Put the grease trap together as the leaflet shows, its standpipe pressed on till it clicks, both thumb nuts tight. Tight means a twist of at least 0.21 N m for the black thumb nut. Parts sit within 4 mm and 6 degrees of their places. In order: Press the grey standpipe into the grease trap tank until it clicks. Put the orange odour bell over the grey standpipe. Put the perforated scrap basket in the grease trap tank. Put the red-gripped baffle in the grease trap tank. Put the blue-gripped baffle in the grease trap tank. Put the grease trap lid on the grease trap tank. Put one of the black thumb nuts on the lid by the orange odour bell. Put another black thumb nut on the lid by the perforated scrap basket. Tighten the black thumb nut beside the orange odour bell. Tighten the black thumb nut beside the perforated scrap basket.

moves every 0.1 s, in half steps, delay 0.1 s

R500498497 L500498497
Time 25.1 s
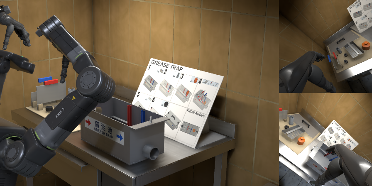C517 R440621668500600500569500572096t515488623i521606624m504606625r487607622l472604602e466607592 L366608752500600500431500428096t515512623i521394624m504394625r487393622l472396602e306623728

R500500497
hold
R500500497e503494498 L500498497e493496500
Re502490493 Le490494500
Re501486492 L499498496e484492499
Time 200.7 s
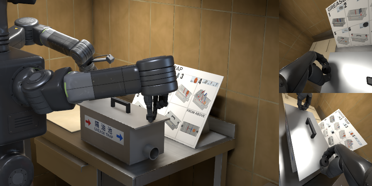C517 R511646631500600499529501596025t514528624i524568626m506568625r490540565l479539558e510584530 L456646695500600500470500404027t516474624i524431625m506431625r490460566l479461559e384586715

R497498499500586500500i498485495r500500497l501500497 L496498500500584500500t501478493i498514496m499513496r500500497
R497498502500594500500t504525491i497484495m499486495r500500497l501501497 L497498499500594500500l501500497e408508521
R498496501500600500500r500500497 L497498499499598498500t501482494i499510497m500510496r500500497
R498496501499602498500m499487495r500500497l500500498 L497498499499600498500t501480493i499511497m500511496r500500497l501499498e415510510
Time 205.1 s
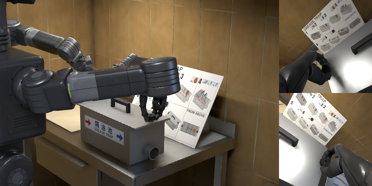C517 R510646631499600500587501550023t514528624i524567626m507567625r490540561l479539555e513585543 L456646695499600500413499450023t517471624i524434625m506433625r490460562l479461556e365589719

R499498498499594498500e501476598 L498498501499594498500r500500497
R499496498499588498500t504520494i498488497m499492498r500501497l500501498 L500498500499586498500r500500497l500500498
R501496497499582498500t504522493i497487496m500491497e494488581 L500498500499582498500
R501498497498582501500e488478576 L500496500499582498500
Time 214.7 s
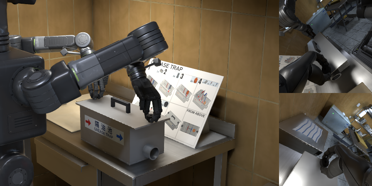C517 R510646631500600500555500416023t514527624i524566625m506566625r490543556l478542551e505571580 L455646695500600499445501583024t516472624i524434625m506434625r490459557l478459551e368603720

Rt502520494
Rt501513497i498494498m500495498 Lt500484495i499507498m500507497
R501498497500498500500t500502500i500499500m500499500 Lt500497500i500501500m500501500r500501500
R501498497500496500500t500499500i500501500m500501500 Lt500501500i500499500m500499500
Rt500499500i500501500m500502500 L500498496500498500500t500501500i500498500m500498500
R501498497500480500500t500499500i500502500 L499498498500480500500t500501500i500498500m500498500
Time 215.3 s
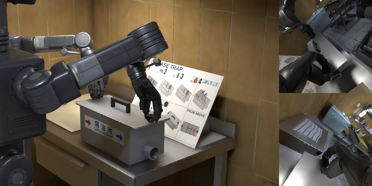C517 R510646631500600500555500417026t514526624i524567626m506566625r490543556l478542551e505571580 L456646695500600499445501583027t516475624i524433625m506433625r490458556l478459551e368603720

R501498497500442500500t500498500i500503500m500503500 L499498498501442502500t501501500i500497500m500497500
R500498496500410500500t500496500i500504500m500504500r500498502l500499502e507480454 L499498498503410501500t501503500i500497500m500497500e440468506
R497498495500402500500t500496500m500504500r500499504l500499503 L498496497502402499500r500501502l500501501
R498496497502408499500t501498500r500498507l501498506 L500494496501408497500t499502500m500498500r500503503l500501503
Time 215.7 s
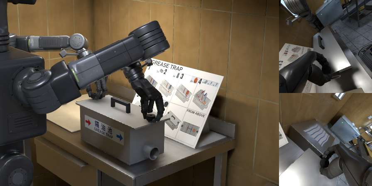C517 R511646631500600499580500441032t514523624i524570626m506570625r490543556l478542551e506569575 L456647695499600500419499559032t516476624i524430625m506430625r490458556l478459551e361600720

R499500498501414502500r500499506l500499504e510496433 L501498497499414498500i500499500r500501506
R502500499500416500500r500500504l500500503 L502498499499416498500m501499500l501501506e500470500
R501500497500416500500r500500502l500500502 L501498497500414500500r500500503l501501504
R498498497503412501500i499500500r500500502 L500496496500410500500r500500502l501501504
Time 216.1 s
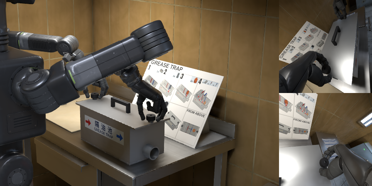C517 R510646631500600499600500499036t515521624i524572625m506572625r490541563l478540557e508567562 L455647695500600500400500502035t515479624i524429625m506428625r490460561l478460555e357594720

R498496497501406502500e512542397 L501496497500404500500i500499500r500500502l500500502e556484496
R498496497500402500500r500500502l500500501 L501496497502400499500r500500502l500500502
R501498497502402499500r500499501 L501498497503400501500r500500502
R501500497503404501500 L500498500501402502500r500500502
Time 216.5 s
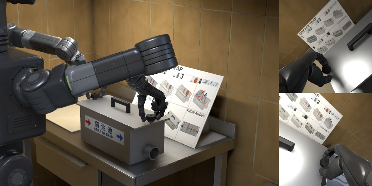C517 R510646631500600498575501566036t515521624i523572625m506572625r490541565l478540558e510576539 L456646695501600500425500434036t515479624i524428625m507428625r490460564l479461559e370591719

R499500498501412502500l501499501e493520446 L498500501501408502500e590488478
R500498500501422502500 L497500499501420502500
R498496501501428502500t500502500i500498500m500498500e498508485 L497498499501426502500t500498500i500501500m500502500e570486476
R498496501503450501500t500505500i500495500m500495500e503522489 L497498499498450501500t500495500i500506500m500505500e546482479
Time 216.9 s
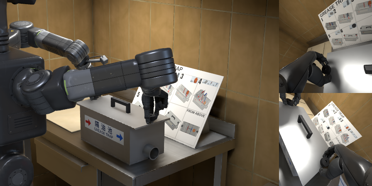C517 R510647631500600499524501597036t515521624i523572625m506572625r490540566l479539559e509579531 L456646695501600500476500403036t515479624i524428625m507428625r490460566l479461560e386589715

Rt500505500
Rt500505500i500495500m500495500 L496498500t500496500i500504500m500505500e502482496
R497496499500504500500t500505500i500499500m500498500e500500500 L494498499501504502500t500496500i500504500m499500500e500480496
R497498499499526498500t499500500i500498500m500499500e502510499 L494498499501526502500t500497499i499501500m500502499e482484504
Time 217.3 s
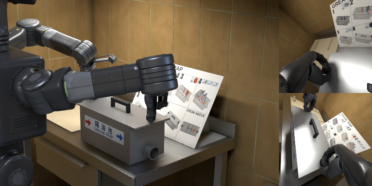C517 R511646631500600500509500600028t515525625i524569626m506568626r490540566l479539559e509581530 L456646695500600500491500400028t515474624i524432625m507431626r490460566l479461560e389586713

R496500498497554499500t500509498i500494499m500496498l500500499e507526503 L496500498500554500500t501487496i499506498m500506497r500499498l500500498
R497498499500572500500t502518494i499489497m500490496r500500497l500500498e508520514 L496498500499572498500t501478493i498511497m500512496r500500497
R497498499500582500500t504526491i498485495m499485494l501500497 L496498500500582500500t501476492i498514496m499513495l501500497
R497498499500590500500r500500497 L497498499500590500500t501476492r500500497
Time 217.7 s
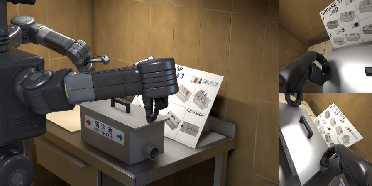C517 R510646631500600499545501589025t514528624i524567626m506568625r490540564l479539558e511584533 L456646695500600500455500411024t516472624i524433625m506433625r490460564l479461558e377585717

R498498501500596500500t504525491i498485495m499485494r500500497l501501497 L497498499500596500500r500500497l501499497
R498496501499600498500m500487495r500500497 L497498499499598498500
R498496501499600498500t504526491r500500497l500500498e506476602 L497498499499600498500r500500497l500500498
R498496501499596498500r500500497l500500498 L497498499499594498500l500500498
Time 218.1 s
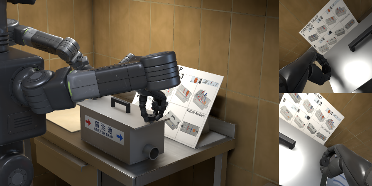C517 R510647631499600500587501550023t514528624i525567625m505565625r490540561l479540555e512582544 L456646695499600500413500450023t516471624i523433625m505433625r491460561l479460555e364588719

R500496500499588498500 L499498498499588498500r500500497l500500498
R500498500500584500500t505524492i497487496m500489496r500501498l500501498e495494580 L499498498497582499500
R499498498500582500500t505523492m500490496l500501498e491492576 L499498498497580499500t501476492m501512496r499499498l500499498
R499498498500582500500t505522493i497488497r500501498e484478573 L501498497500580500500e516542507
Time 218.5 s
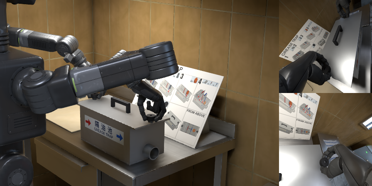C517 R510647631500600500598500483023t514528624i524566625m506566625r491540558l479540553e512579565 L455646695500600500401500517023t516471624i523433625m505433625r491460558l479460553e357592720

R500498500498584501500r499501499l500501499e476466571 L501498497502586499500e530564503
R502498499498596501500e471464572 L499498498500598500500t501476491r500498499l500499499
R501498497498596501500t503516496i499491498m500493498r500501500e470466565 L498498497499596498500t500483495i499509498m500508497r500499499
R501496497500562500500t501505499i500498499m500498499r501500500 L500498496499562498500t500495499i500503499m500503499r500501500e545520496
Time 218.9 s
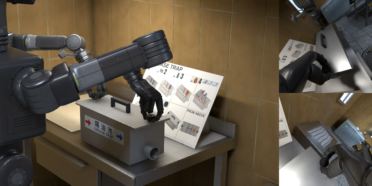C517 R510647631500600500570500429024t515527624i524567625m506566625r490541557l478541551e506573578 L455647695500600500430500571023t515472624i523434625m506433625r490458556l478459551e366601720

R501496497t500499500i500501500m500501500l500499500 Lt500501500i500499500m500499500r500501501l500501501
Rt501499500i500502500m500501500 Lt500501500
R500498496500490500500t501499500i500502500m500501500 L498498497501488502500t500501500i500498500m500498500
R501498497500452500500t501499500i500503500m500502500e500486481 L499498498501450502500t500501500i500497500m500498500
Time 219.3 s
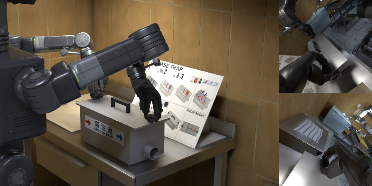C517 R510646631500600500556500417028t514525625i524568626m506567625r491541557l478541551e506572580 L455646695500600499444501583027t515474624i524433625m506432625r490459557l478459552e368603720

R499498498501414502500t501496500i500504500m500505500r499499502l501500502 L499498498501414502500t500505500i500496500m500495500r500500502l501500501e439476504
R498498497500402500500r499500504l501498503 L498496497502402499500m500496500r500501504l501502503
R497498495500406500500r499499503l500499505e509488438 L500496496501406497500t500503500m500498500l501501505e460466499
R501498497500412500500t500499500r500500506l500499503 L502496496501412497500i500499500r500500506
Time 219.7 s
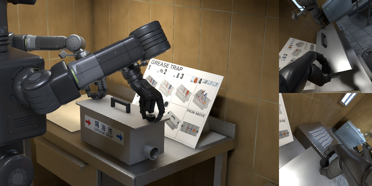C517 R510646631500600500591500459036t515521625i524572626m506572625r490540560l479539554e507568570 L455647695499600500409499541036t515479624i524429625m506427625r490460560l479460554e358597720

R502498499500414500500 L501496497499414498500r500499504l500500503e492470498
R499500498500418500500t500501500l500500502 L501498497500416500500r500499503
R498498497501414502500r500500502e506510414 L501498497500412500500r500500502l500500502
R499498498501406502500m501500500 L501496497500404500500
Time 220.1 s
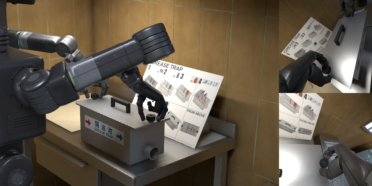C517 R510646631500600499599500511037t515521625i524572626m506572625r490540564l478539556e509569559 L455647695500600500401500490036t515479624i524428625m506427625r490459564l479461558e357593720

R499498498503402501500r500500501l501500502e508546394 L501496497502400499500e571482494
R500498496502400499500 L501498497502400499500
R500498496502404499500 L502498499501402502500
R499498498501410502500l500500501 L499498498501408502500
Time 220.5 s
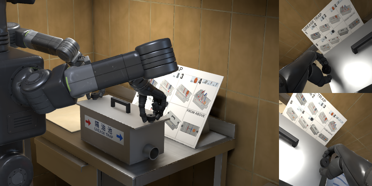C517 R510647631500600499571501570036t515521625i524572626m507572625r490540566l479539559e510576540 L456646695501600500428500430036t515479624i524428625m506427625r490460566l479461559e369591719

R500498500501420502500e495514473 L497498499501416502500e582490478
R500496500501426502500t500501500i500499500m500499500e498518478 L496500500501424502500t500499500e572476472
R498496501503444501500t500506500i500494500m500495500 L496498500501444502500t500495500i500504500m500505500e550472479
hold
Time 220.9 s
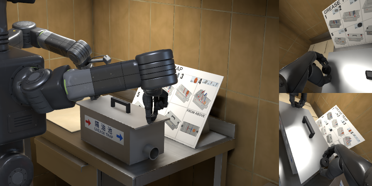C517 R510646631500600499521501598036t515522625i524572626m507572625r490540566l479539560e509579531 L456646695501600500479500402036t515479624i524428625m506427625r490460566l479461559e386588715

Rt500505500i500494500m500495500 Lt500495500i500504500m500505500
R497496499500502500500t500501500i499498500m500499500 L497500499498502501500t500496500i500504500m500502500
R497498499500520500500t501511497i499494498m499495498r500500499l500500499e502510499 L497500499498520501500t500501500i500505500m500500499
R496498498499548498500t502521494i498489497m499490496r500500497l501500497e506524501 L497500499500548500500t500494499i500502500m500504499
